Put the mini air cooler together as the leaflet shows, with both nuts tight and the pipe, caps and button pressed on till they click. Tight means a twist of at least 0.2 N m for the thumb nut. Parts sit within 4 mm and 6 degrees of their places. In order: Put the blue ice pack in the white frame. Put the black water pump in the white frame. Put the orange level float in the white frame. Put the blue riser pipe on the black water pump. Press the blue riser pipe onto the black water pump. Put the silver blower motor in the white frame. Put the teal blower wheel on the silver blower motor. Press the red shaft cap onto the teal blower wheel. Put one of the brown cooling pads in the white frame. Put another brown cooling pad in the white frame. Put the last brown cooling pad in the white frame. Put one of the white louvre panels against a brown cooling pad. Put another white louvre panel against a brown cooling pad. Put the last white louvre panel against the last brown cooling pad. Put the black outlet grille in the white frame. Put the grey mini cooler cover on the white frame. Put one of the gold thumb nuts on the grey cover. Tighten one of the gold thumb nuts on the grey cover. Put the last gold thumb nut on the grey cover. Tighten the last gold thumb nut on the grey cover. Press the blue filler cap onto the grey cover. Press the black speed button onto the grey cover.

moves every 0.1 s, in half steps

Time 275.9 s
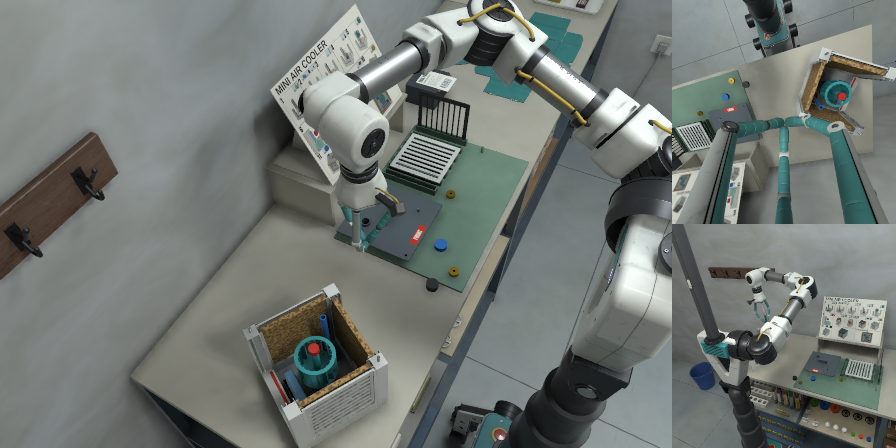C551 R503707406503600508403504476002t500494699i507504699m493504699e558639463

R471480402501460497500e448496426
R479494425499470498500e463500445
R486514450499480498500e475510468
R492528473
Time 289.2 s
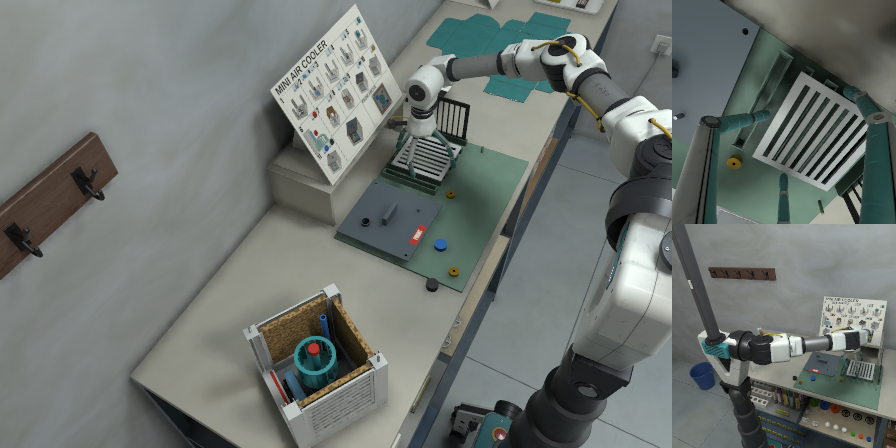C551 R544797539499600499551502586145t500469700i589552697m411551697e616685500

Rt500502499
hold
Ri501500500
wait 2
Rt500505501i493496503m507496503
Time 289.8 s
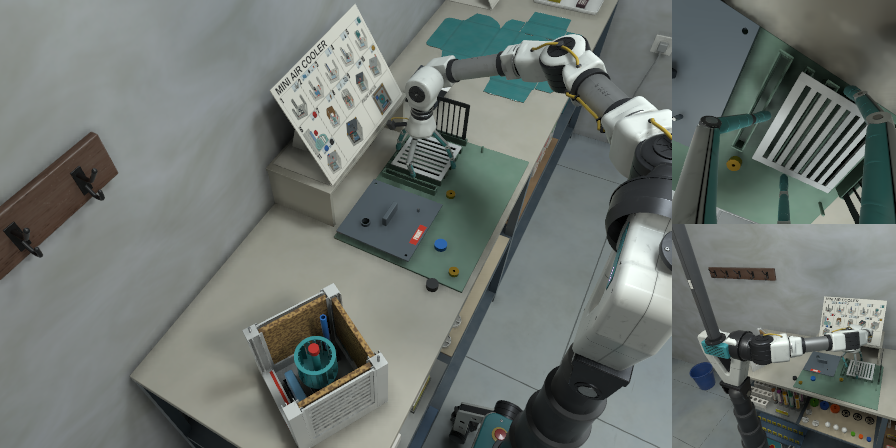C551 R544797538499600499551502586145t500471699i590552697m410552697e616686500

hold
Rt500503500i494497502m506497502
Ri494497502m506497502
Ri493498502m507498502
Ri491498503m508498503
Ri489498503m510498503
Ri488498503m511498503
Ri486498504m512499503
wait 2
R503484496
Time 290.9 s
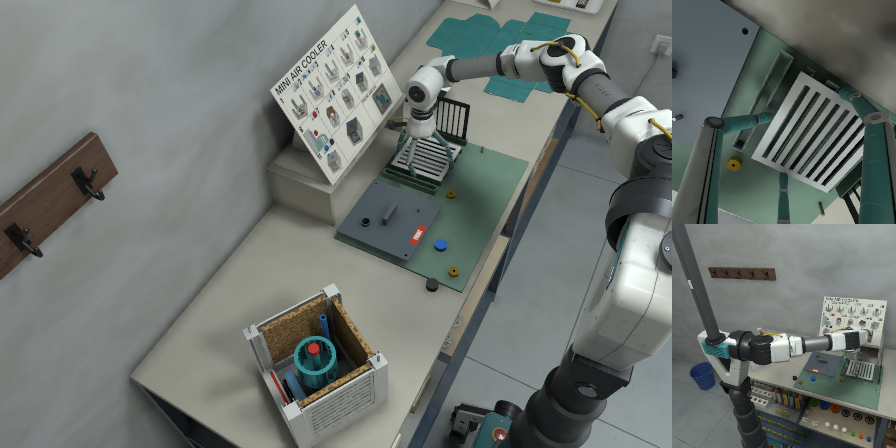C551 R544797538499600499551502586134t500475700i584548699m415549698e616686500

R502470495
R500450488
R499438482500502500500
R499438482500512500500
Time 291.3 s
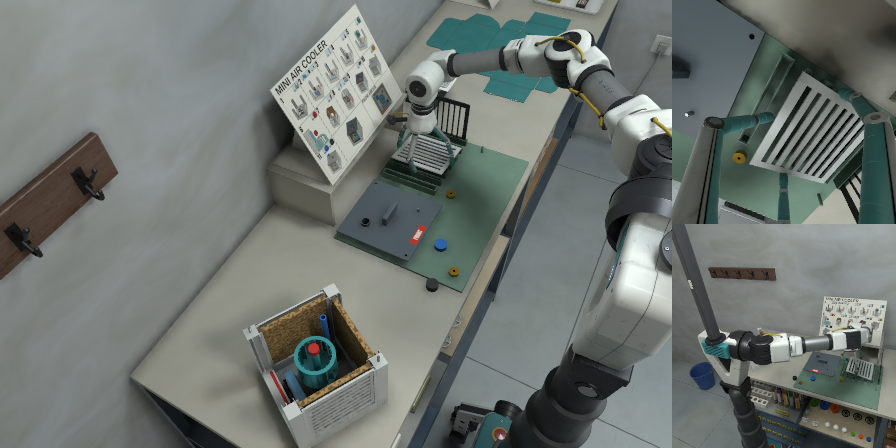C551 R544791537499600499551502586134t500475700i584548699m415549698e618683501

R497450486500522500500
R495468491500536500500
R492480498500548500500
R491486500500560500500
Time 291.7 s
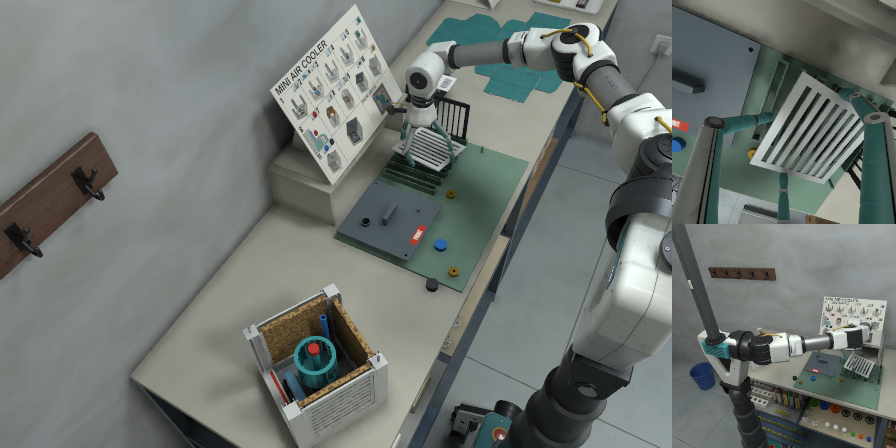C551 R543785536499600499566502575134t500475700i584548699m415549698e620680501

R489488501500566500500
R490488503501570502500e490496499
R490488503501572502500e490496499
R490486503501572502500e490496499
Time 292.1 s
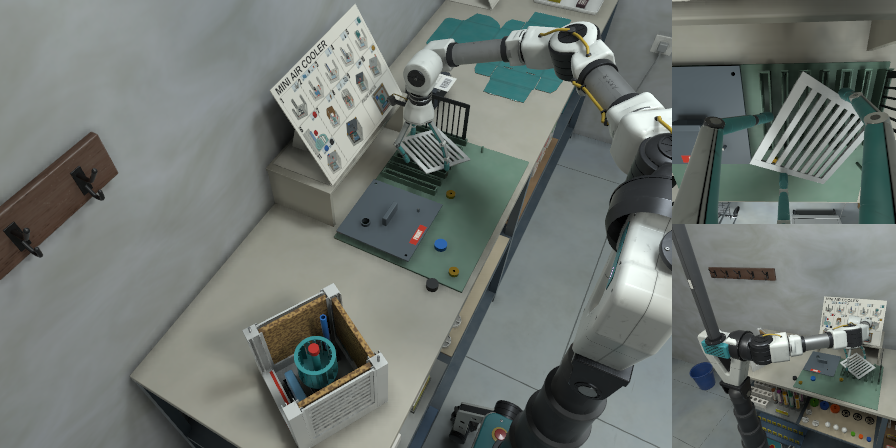C551 R541783537498600499590502542134t500475700i584548699m415549698e619679501

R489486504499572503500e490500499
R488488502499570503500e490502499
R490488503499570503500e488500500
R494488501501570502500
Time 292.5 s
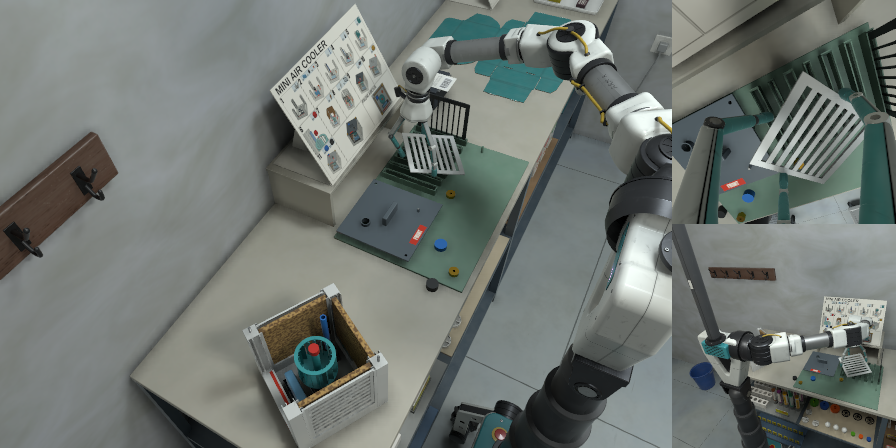C551 R539782538496600500600504501134t500475700i584548699m415549698e617678501

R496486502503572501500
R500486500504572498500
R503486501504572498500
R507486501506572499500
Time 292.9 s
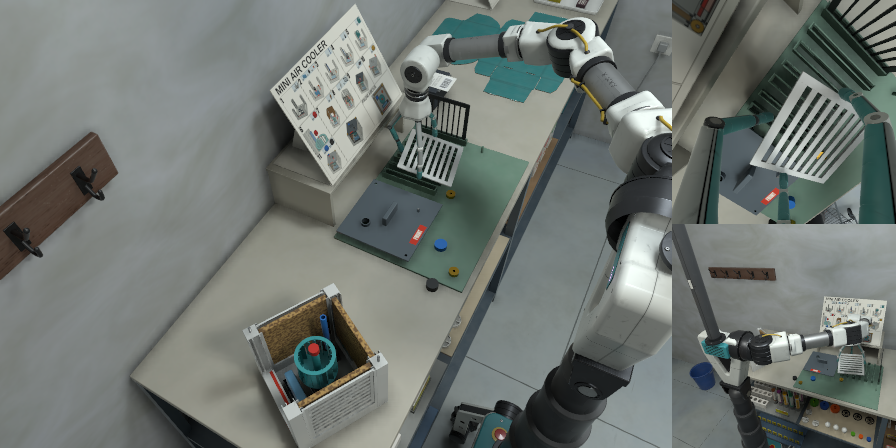C551 R538780539497600503591504459134t500475700i584548699m415549698e617676501

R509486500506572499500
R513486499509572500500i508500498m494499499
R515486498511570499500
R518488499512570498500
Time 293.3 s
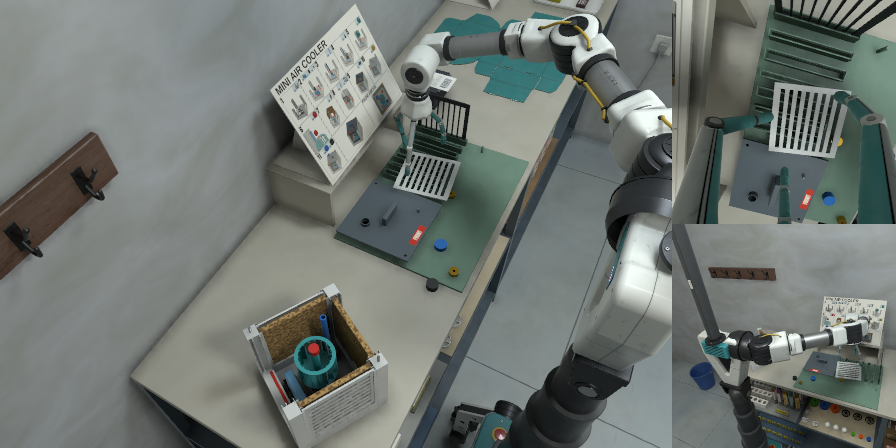C551 R540778540500600509566507425127t500475700i580546700m420547700e618674501

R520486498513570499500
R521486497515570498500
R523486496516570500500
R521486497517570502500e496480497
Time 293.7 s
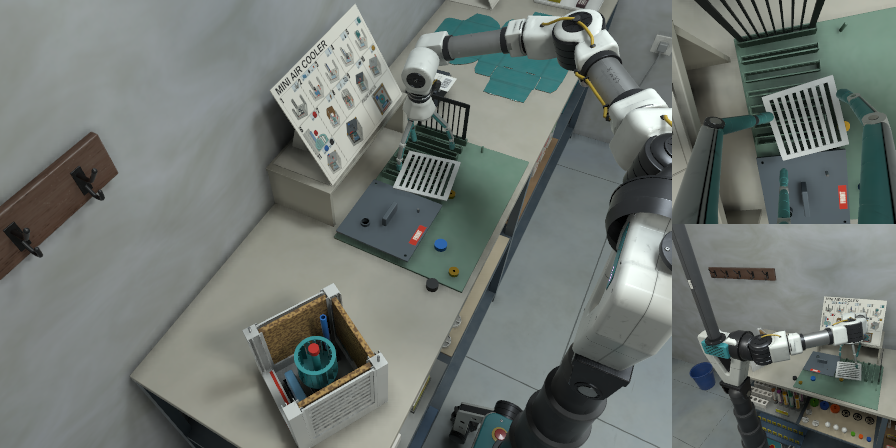C551 R543777541505599515535512407129t500475700i582547700m419547700e619672501

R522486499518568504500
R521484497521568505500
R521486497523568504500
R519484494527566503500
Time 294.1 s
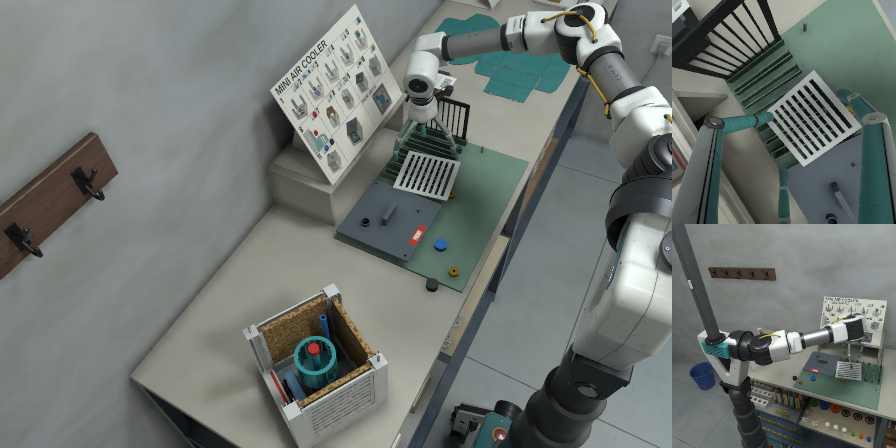C551 R548774542511596524490525404129t500475700i582547700m419547700e619668501

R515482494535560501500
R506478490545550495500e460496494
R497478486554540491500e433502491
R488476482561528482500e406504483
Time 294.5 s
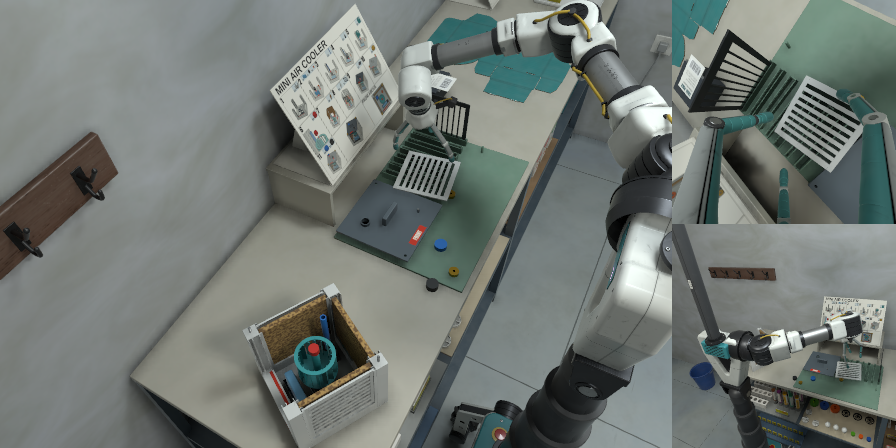C551 R550771542522588541462547420129t500475700i582547700m419547700e613667500

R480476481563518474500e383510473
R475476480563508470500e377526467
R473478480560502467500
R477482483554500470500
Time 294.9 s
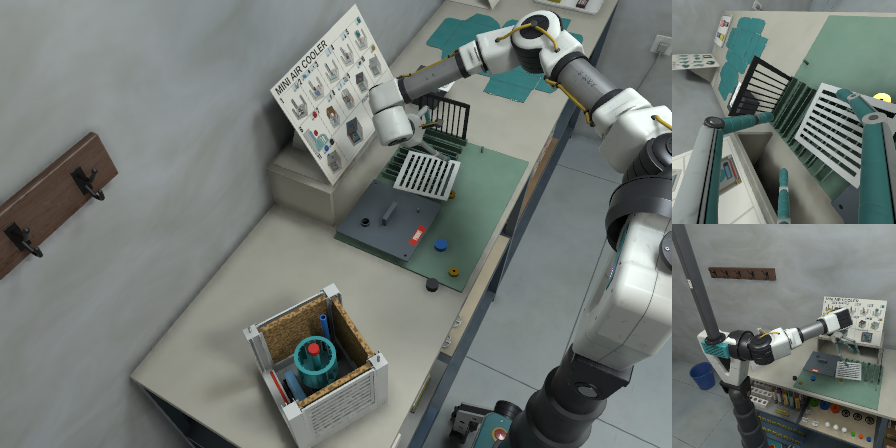C551 R548766541539563567467578446129t500475700i582547700m418547700e594669495

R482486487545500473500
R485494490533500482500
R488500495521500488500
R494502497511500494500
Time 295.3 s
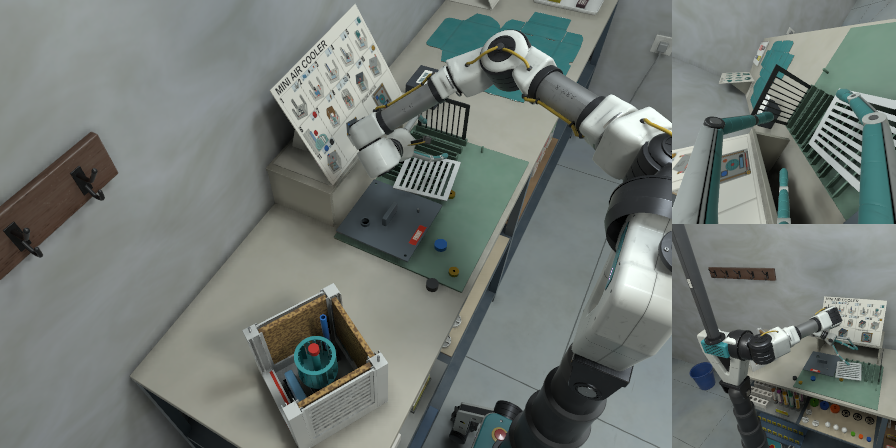C551 R545763541545541579478591465129t500475700i582547700m418547700e580674489

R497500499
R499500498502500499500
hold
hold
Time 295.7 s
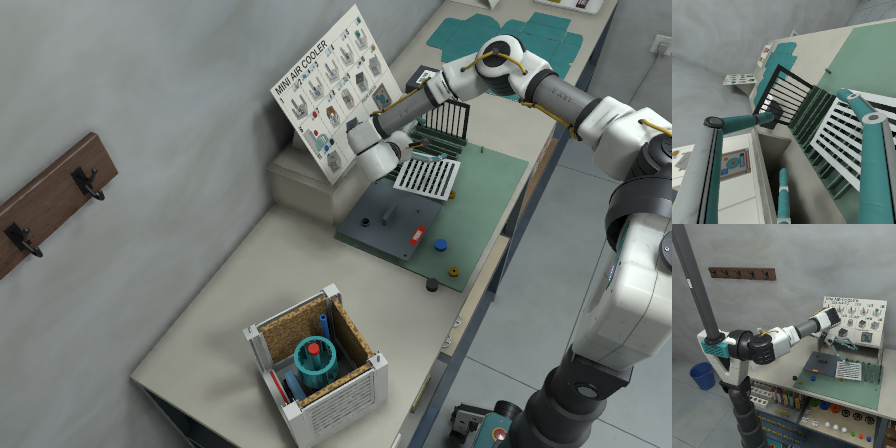C551 R544764541546539580479592467129t500475700i582547700m418547700e578676488

hold
R503496494490496499500t500469501i474486500m526486500
R505496488479492495500t500457500i478487500m522488500
R507496484464486493500t500460499i490495499m510495499
